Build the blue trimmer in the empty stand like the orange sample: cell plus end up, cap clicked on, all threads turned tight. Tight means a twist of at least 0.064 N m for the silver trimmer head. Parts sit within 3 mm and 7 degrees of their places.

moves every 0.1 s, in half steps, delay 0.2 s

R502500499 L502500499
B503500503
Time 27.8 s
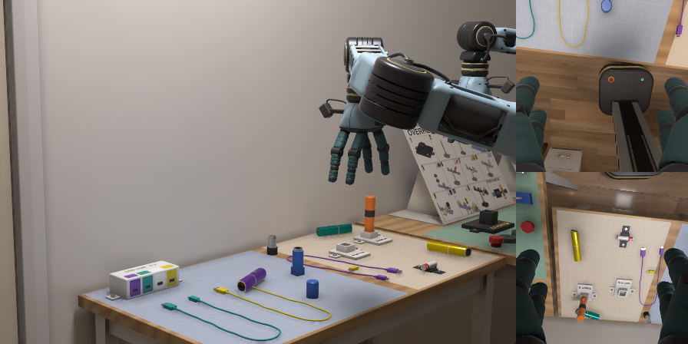C510 R621556699500600500439500421112t519434631i519566631m481566631r481434631e695513714 L549565624500600500561500579112t519566631i519434631m481434631r481566631e553522549

B511498509
B522497518
B532496527
R495502503 B541496534
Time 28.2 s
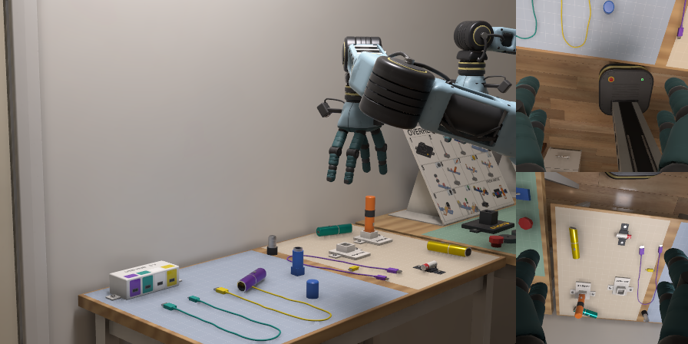C510 R616556700500600500441500419112t519434631i519566631m481566631r481434631e688514718 L546565624500600500559500581112t519566631i519434631m481434631r481566631e551522549

B547495539
B551495542
L502498496 B552494544
B550495543
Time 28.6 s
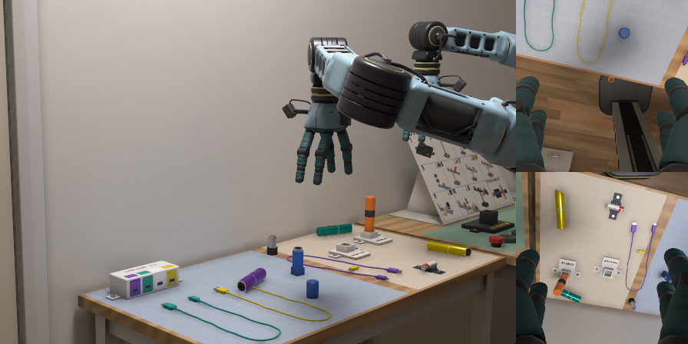C510 R588556708500600500451500413112t519434631i519566631m481566631r481434631e659513733 L527565624500600500549500587112t519566631i519434631m481434631r481566631e542522550

B547495539
B541495534
B533496528
B524498520
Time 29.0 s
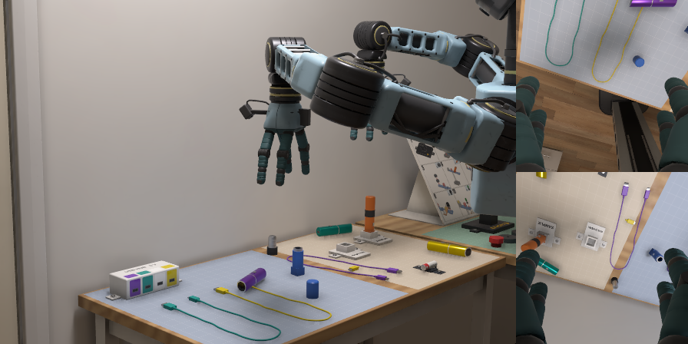C510 R559556712501600500462500408112t519434631i519566631m481566631r481434631e627513746 L509565621500600500538500592112t519566631i519434631m481434631r481566631e533522548

B513499511
hold
hold
hold
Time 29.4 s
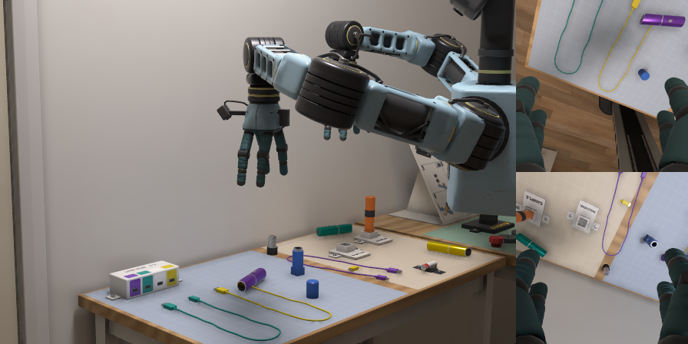C510 R550556712501600500466500406112t519434631i519566631m481566631r481434631e617514748 L503565619500600500535500594112t519566631i519434631m481434631r481566631e530522547

hold
hold
hold
hold
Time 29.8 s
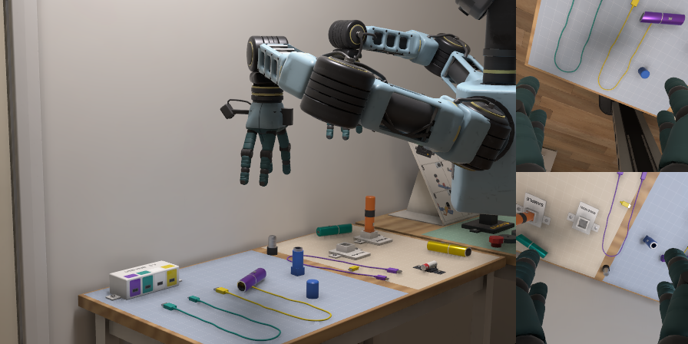C510 R550556712500600500465500406112t519434631i519566631m481566631r481434631e617513748 L504565619500600500535500594112t519566631i519434631m481434631r481566631e530522548

hold
hold
hold
hold
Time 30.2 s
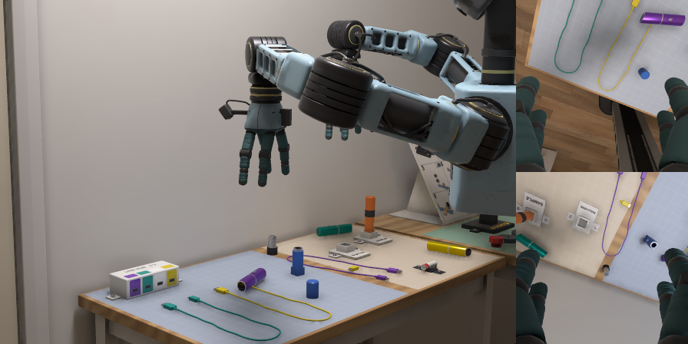C510 R551556712500600500465500406112t519434631i519566631m481566631r481434631e617513748 L504565619500600500535500594112t519566631i519434631m481434631r481566631e530522548

R489516487500490500500t500511500i500490500m500490500r500510500
R477536472500478500500t500512500i500488500m500488500r500512500
R461560456500462500500t500511500i500489500m500489500r500511500
R449578446500452500500t500510499i500490499m500490499r500510499
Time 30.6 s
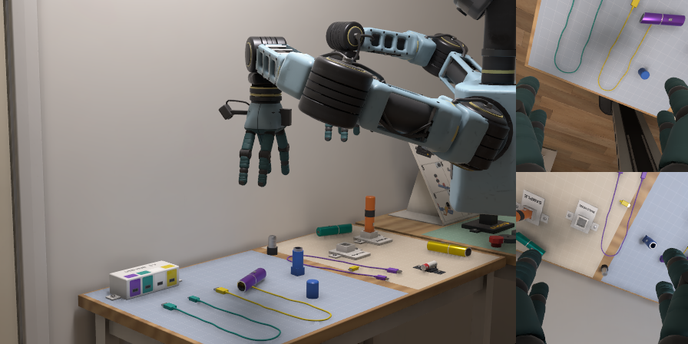C510 R549559710501600500471500404100t519442632i519559632m481559632r481441632e614514748 L504565619500600500535500594112t519566631i519434631m481434631r481566631e530522548

R440590436501446502500t500511500i500489500m500489500r500511500
R436596431499442503500t500511500i500489500m500489500r500511500
R435598429499438503500t500512500i500488500m500488500r500512500
R435600429499438503500t500512500i500489500m500489500r500511500
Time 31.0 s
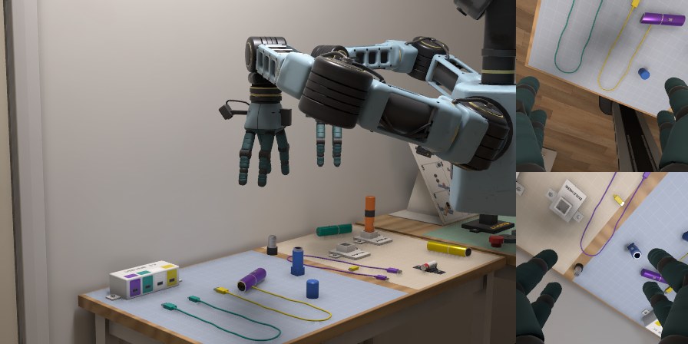C510 R538575699501600501503501400076t519455631i519547631m481547631r481453631e600516743 L504565619500600500535500594112t519566631i519434631m481434631r481566631e530522548

R435600429499438503500t500511500i500489500m500489500r500511500e411538446
R436600431499440503500t500505500i500490500m500490500r500510500e418542442
R443596439499446503500t500504500i500495500m500495500r500505500
R453590449499454503500t500501500i500499500m500499500r500501500
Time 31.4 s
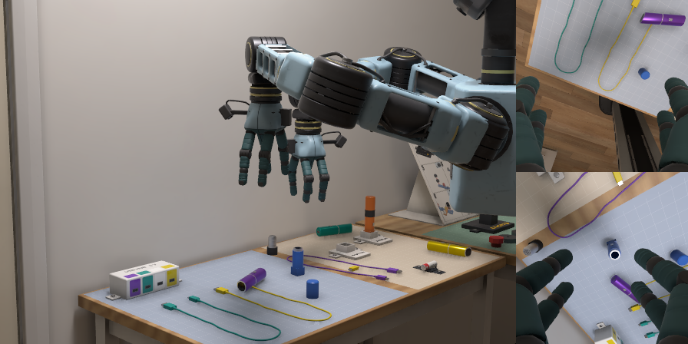C510 R526593686501600500541500409052t519467631i519535631m481535631r481465631e583523734 L504565619500600500535500594112t519566631i519434631m481434631r481566631e530522548

R469574464499470504500t500507499i500492499m500492499r500508499
R483558481499482504500t500501500i500499500m500499500r500501500
R495534491i500499500m500499500r500501500
R499514498
